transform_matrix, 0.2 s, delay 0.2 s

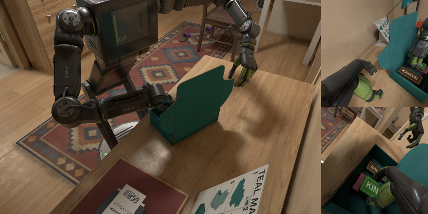R 394 7 35, 1 1 -100, 8 100 1, 47, tips 16 14 124, 24 75 125, 7 75 125, -10 43 56, -22 42 51. L 457 273 152, -12 -42 -90, -89 45 -10, 53, tips 15 -13 124, 24 -82 126, 6 -80 125, -10 -40 65, -21 -39 59. Base. Camera 919 -485 752, -59 46 -67, 63 78 -3
right matrix: -0.997 0.077 0.010 0.394 0.077 0.997 0.008 0.007 -0.010 0.009 -1.000 0.035; gripper: 0.047; thumb: 0.016 0.014 0.124; index: 0.024 0.075 0.125; middle: 0.007 0.075 0.125; ring: -0.010 0.043 0.056; little: -0.022 0.042 0.051
left matrix: -0.445 -0.888 -0.118 0.457 -0.787 0.451 -0.421 0.273 0.427 -0.095 -0.899 0.152; gripper: 0.053; thumb: 0.015 -0.013 0.124; index: 0.024 -0.082 0.126; middle: 0.006 -0.080 0.125; ring: -0.010 -0.040 0.065; little: -0.021 -0.039 0.059
base: 0.000 0.000 0.000

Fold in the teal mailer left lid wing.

right matrix: -0.997 0.078 0.009 0.394 0.078 0.997 0.005 0.006 -0.008 0.005 -1.000 0.031; gripper: 0.032; thumb: 0.017 0.026 0.123; index: 0.023 0.070 0.125; middle: 0.006 0.070 0.124; ring: -0.010 0.043 0.055; little: -0.021 0.041 0.051
left matrix: -0.092 -0.994 -0.063 0.524 -0.722 0.110 -0.683 0.248 0.686 -0.017 -0.728 0.151; gripper: 0.050; thumb: 0.015 -0.014 0.124; index: 0.024 -0.080 0.125; ring: -0.010 -0.041 0.066; little: -0.021 -0.040 0.059
